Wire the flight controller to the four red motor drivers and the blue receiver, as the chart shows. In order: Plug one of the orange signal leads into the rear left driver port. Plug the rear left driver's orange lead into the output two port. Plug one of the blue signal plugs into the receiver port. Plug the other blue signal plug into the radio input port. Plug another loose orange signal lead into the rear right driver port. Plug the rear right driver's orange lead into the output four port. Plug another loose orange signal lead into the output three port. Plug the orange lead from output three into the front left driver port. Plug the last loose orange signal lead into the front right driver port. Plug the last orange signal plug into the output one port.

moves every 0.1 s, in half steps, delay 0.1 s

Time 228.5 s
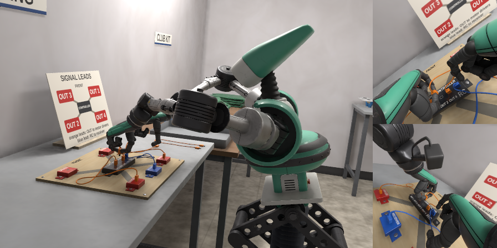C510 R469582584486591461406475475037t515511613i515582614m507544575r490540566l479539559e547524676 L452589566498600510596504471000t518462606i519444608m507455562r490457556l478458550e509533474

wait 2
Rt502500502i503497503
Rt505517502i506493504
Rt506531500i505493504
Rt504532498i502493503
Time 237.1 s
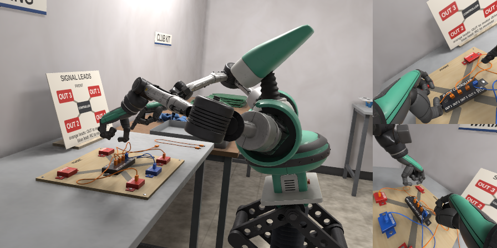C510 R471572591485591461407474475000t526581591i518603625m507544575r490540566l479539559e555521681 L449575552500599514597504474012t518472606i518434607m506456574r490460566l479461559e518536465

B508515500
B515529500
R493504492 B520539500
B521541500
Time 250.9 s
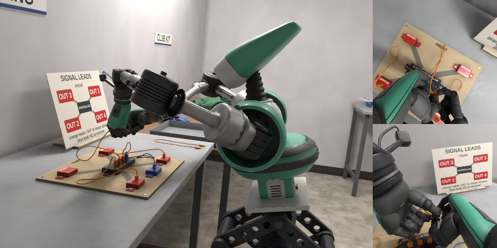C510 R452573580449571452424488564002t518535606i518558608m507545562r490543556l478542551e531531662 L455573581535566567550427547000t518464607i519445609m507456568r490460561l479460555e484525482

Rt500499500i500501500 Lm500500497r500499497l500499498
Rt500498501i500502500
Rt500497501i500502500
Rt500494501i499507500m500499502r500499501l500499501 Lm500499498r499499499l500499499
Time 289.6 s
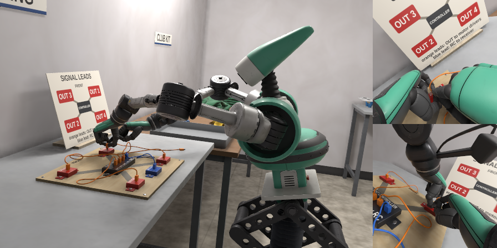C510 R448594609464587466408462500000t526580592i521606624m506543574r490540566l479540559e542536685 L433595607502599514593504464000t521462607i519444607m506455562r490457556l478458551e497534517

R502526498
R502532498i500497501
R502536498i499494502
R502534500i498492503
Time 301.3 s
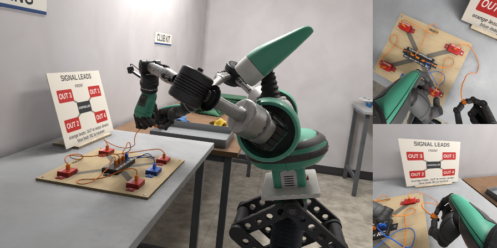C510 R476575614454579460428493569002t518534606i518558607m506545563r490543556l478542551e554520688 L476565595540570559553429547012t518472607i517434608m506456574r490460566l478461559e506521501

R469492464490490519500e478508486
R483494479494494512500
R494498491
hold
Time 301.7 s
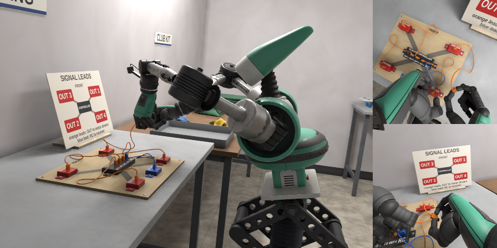C510 R470573607448571453425489565002t518534606i518558607m506545563r490543556l478542551e551521686 L476565595540570560553429547012t518472607i517434608m506456574r490460566l478461559e506521501

hold
hold
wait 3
L496504511500498500500
L493510524500496498500
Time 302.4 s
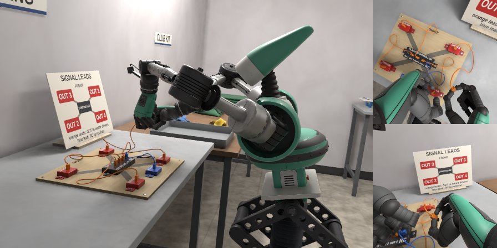C510 R470573607448571452425489565002t518534606i518558607m506545563r490543556l478542551e551522686 L476565595540570560553429547012t518472607i517434608m506456574r490460566l478461559e506521501

L488516540499496496500
L484520547497496495500
L485520544
L492518537
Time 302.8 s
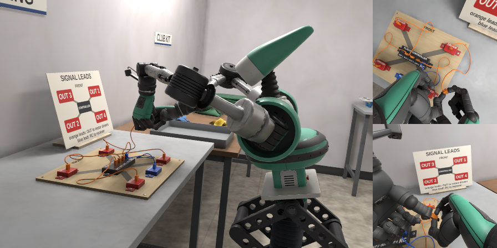C510 R470573607448571452425489565002t518534606i518558607m506545563r490543556l478542551e551522686 L473569603541569560549428549012t518472607i517434608m506456574r490460566l478461559e503522508

L497514523
L501508512
L503504505
hold
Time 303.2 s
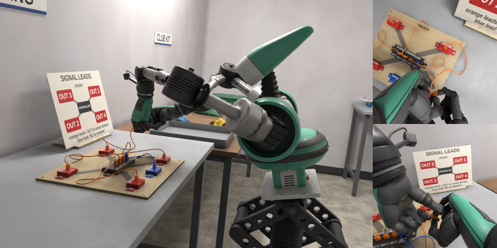C510 R470573607448571452425489565002t518534606i518558607m506545563r490543556l478542551e551522686 L472572608541569560549428550012t518472607i517434608m506456574r490460566l478461559e501523514

hold
hold
L500500500t500495500i501505500
hold
Li501505500
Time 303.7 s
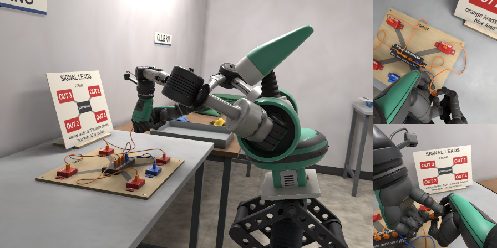C510 R470573607448571452425489565002t518534606i518558607m506545563r490543556l478542551e551522686 L472572609540569560549428550008t518470607i518436608m506456574r490460566l478461559e501523514

Lt500498500i500505500
Li500505500
Lt500498500i500505500
Lt500497500i501505500
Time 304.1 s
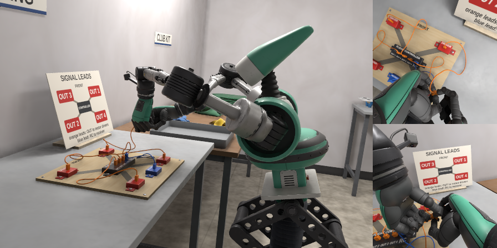C510 R470573607448571452425489565002t518534606i518558607m506545563r490543556l478542551e551522686 L472572609540569560549428550002t518466607i518442608m506456574r490460566l478461559e501523514

Lt500497500i500500499
Lt500497500
Ri502493496 L502500502t500497497i501505497l501500500
Lt502489492i503515492m500500497r500500497l501500498
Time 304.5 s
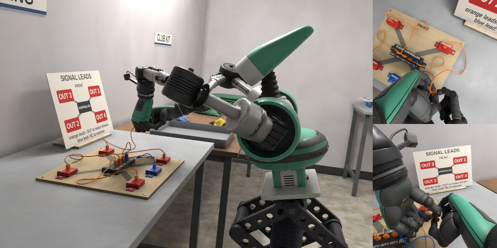C510 R470573607448571452425489565002t518534606i519558608m506545563r490543556l478542551e551522686 L472572609540569560549428550000t518463607i519443608m506456574r490460566l478461559e501523514

Lt503482487i505521486
Rt501506498i501492496 Lt503480486i505521485m500500497r500500497l501500497
Lt503478486i505521485m500500497r500500497
Lm500500497r500500497l500500498
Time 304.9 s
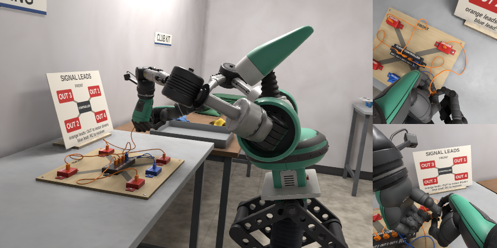C510 R470573607448571452425489565002t518535605i519558607m506545563r490543556l478542551e551522686 L472572609540569560549428550000t518464606i519445608m507456571r490460563l479461557e501523514

Lm500500497r500500497l500500498
Rt501505499i501494497 Li505521484m500500497r500500497l500500498
Rt500502500i500498499
Rt500499500i500501500 Lt503479485m500500497r500499497l500499498
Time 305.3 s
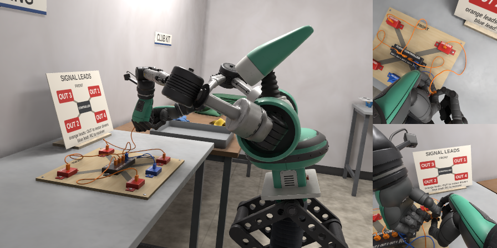C510 R470573607448571452425489565002t518535606i520558607m506545563r490543556l478542551e551522686 L472572609540569560549428550000t518464606i519445608m507456567r490460559l479460554e501523514

Rt500499500
Rt500498500i500502500 Lm500500497l500499498
R500498500t500497500i500502500
Rt500494501i499506500m500500502r500499501l500499501 Li505521483m500499498r499499499l500499499
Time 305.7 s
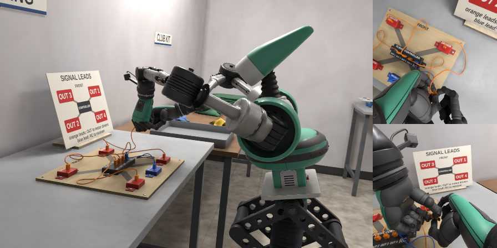C510 R470573607448571452425489565005t517533606i519560608m506545563r490543556l478542551e551522686 L472572609541569560549428550000t518464606i519445608m507456564r491459557l479459552e501523514

Rt499490500i498511500m500499506r500500503l500500503
Rt498485501i497515500r500499504l500499503
Rt498484507i497517506m500500506r500497504l501498506 Lr500498499
Rt499489506m500500506r500498506l501499503
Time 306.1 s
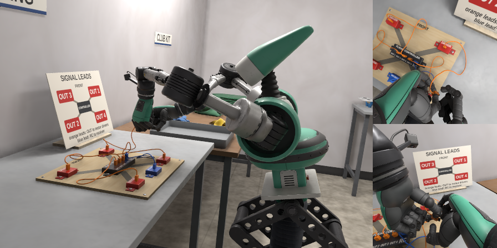C510 R470573607448571452425489565024t516520607i517574608m506544568r490542559l478541554e551522686 L473572609540569560549428550000t518464606i519445608m507455562r490458556l478458551e501523514

Rt499494504i499506505r500500504l500500503
Rt499497502r500501503l500500502
Rt499499501r500500502
R502500502t500500501
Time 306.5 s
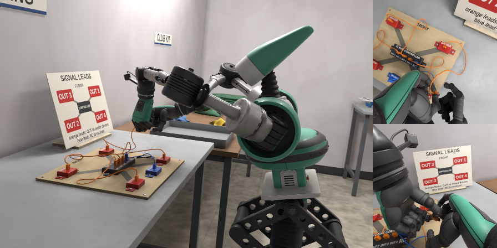C510 R470573607448571452425489565038t515511613i515583614m506544574r490541565l478540558e551522686 L472572609540569560549428550000t518464606i519445608m507455562r490457556l478458551e501523514

R508498506
R516496515r500500501l501499501
R527492529
R536488541 L500498498
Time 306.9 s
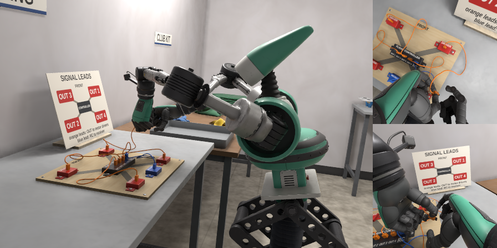C510 R472572609448571452425488565037t515511614i515583614m506544574r490540566l479539559e553522688 L472572609541569560549428550000t518464606i519445608m507455562r490457556l478458551e501523514

R543488546 L496500493498504502500e503494497
R540488540502498500500 L492500481497508505500
R527494521506492501500 L486502466494516512500
R512498497511484504500 L481504453493522516500
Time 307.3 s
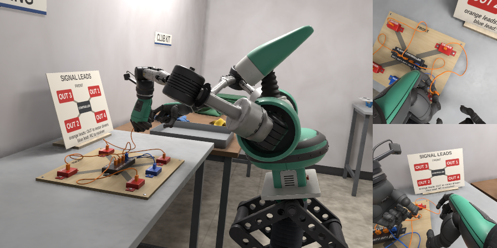C510 R480570618448571452424488564037t515511614i515583614m506544574r490540566l479539559e564524696 L471572606541571557553430549000t518464606i519445608m507455562r490457556l478458551e502522513

R494504473517478504500 L476504446492524518500
R482508455524474505500 L475504444490526521500
R478510446524472505500e459478464 L475504444490528521500e514496464
R477510444524470505500 L477504444490528521500
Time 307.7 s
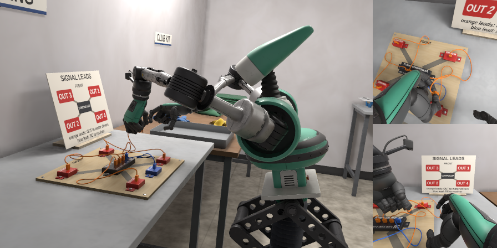C510 R479571612454576455415477547037t515511614i515583614m506544574r490540566l479539559e563523695 L466574594540580545571442541000t518464606i519445608m507455562r490457556l478458551e503523507

R479510443524470507500 L477504444490528521500
R479510443524470507500 L477504444490526521500
R479510441524470507500 L477506444490526521500
R477510442524470507500e463482453 L477506442490528521500
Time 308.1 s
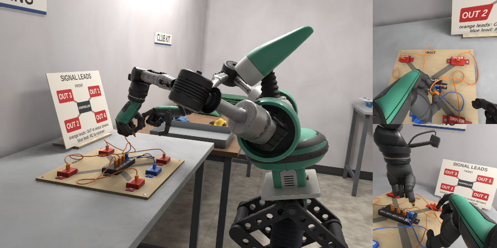C510 R474574600460582459408467523037t515511614i515583614m506544574r490540566l479539559e554519687 L461575582535588531585456528000t518464606i519445608m507455562r490457556l478458551e506523499

R477510444524470505500 L477504444490528521500
R479508445524472505500 L477504444492526520500
R480510445524472507500 L477506444492526520500e525512457
R477510444524470507500 L477506444490528521500
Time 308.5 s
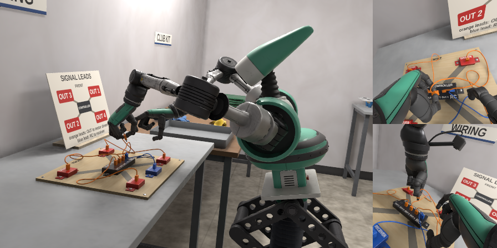C510 R469576588465588467408462496037t515511614i515583614m506544574r490540566l479539559e546515677 L455577569526595519595471512000t518464606i519445608m507455562r490457556l478458551e510527490

R477510444524470507500 L479504443490528521500
R480510445524472507500 L479506443490526521500
R483516453522472505500 L483514451490526521500
R488520464520474506500 L487522460490526521500
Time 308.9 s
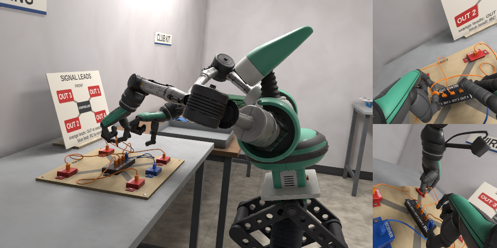C510 R465579576467591476414461469037t515511614i515583614m506544574r490540566l479539559e541512665 L450578556514599508599487494000t518464606i519445608m507455562r490457556l478458551e516531481

R493520479515480505500e485508479 L492536475492526520500
R496516491511488504500e488512494 L497544488492524518500
R500508498504494501500e492512500 L501538496495518513500
Re498504500 L502526500496512509500
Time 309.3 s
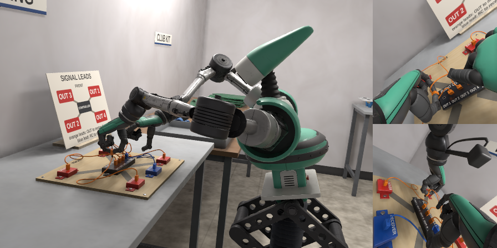C510 R463583572467593481420462454037t515511614i515583614m506544574r490540566l479539559e537513659 L448586551501600500597499476000t518464606i519445608m507455562r490457556l478458551e520536475

R502500500 L502514502499506504500
hold
hold
hold
Rt505510503i506493504
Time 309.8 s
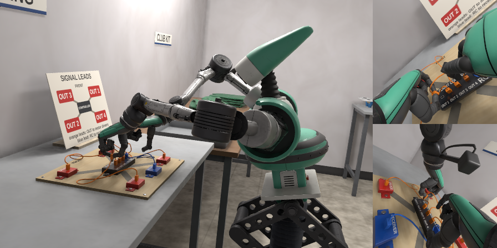C510 R463583572467593481420462454037t515511614i515583614m506544574r490540566l479539559e537514660 L448589551498600500596502472000t518464606i519445608m507455562r490457556l478458551e521538474

Rt505527501i505493504
Rt505532499i504493504
Rt503532495i500494502
Rt504531491i500496503
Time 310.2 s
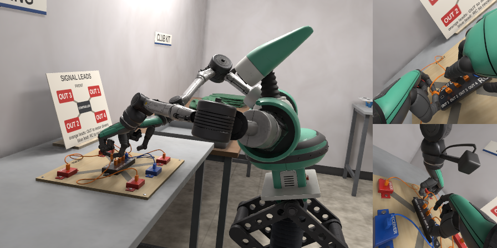C510 R463583572468593481420462454007t520538615i521576619m506544574r490540566l479539559e537514660 L448589551498600500596502472000t518464606i519445608m507455562r490457556l478458551e521538474

Rt503530487i500499503
Rt503528483i500502503
Rt503521482i500505502
Rt503514484i500506502
